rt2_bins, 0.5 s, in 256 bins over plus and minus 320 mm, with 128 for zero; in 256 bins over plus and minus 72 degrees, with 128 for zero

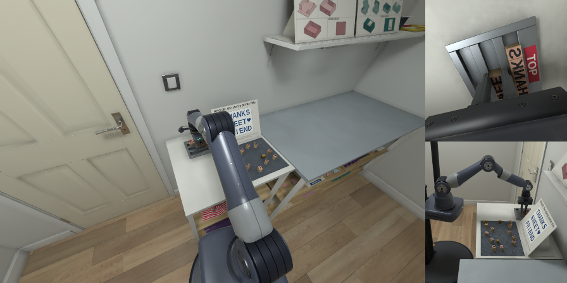R 666 138 38, 1 0 -100, 97 24 1, 21. Base. Camera 23 141 702, 70 -11 -70, -16 -99 0

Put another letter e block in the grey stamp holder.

0 128 128 128 128 128 128 172 128 128 128
